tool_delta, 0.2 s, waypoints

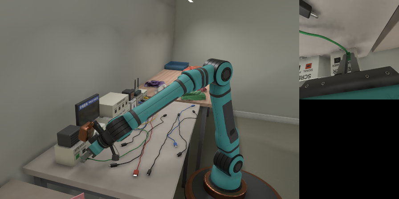R -257 551 862, -68 71 21, -29 0 -96, 10. Camera 602, 1 31 95, 100 -4 0

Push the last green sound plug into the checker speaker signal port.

R495501504500500500490
